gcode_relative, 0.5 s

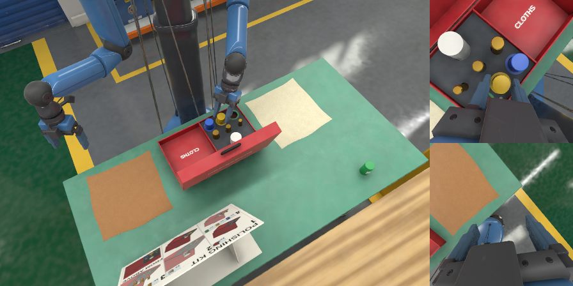R 354 -390 980, 20 -3 -98, -15 -99 0, 94. L 230 144 877, 38 -27 -88, -60 -80 -1, 42. Base. Camera 882 91 1843, -48 1 -88, 9 100 -4

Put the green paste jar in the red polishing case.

T2 G91 G1 X2.2 Y5.9 Z43.8 A0.8 B1.5 C0.5 S62.4
